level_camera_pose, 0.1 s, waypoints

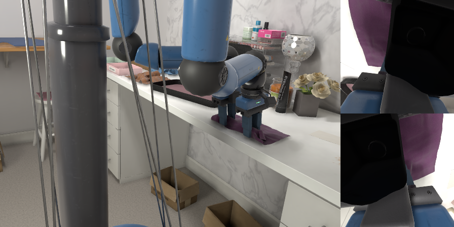R 283 355 907, 15 98 9, 84 -18 51, 28. L 222 356 1005, 15 99 9, -84 17 -51, 28. Base. Camera 1126, 2 32 95, 100 -6 0
R571589477515598509584482551028 L555589501515599509416517449028 B500500500

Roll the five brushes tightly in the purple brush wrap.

R571589477503600502585497552025 L555589501504600502415504448025 B500499500
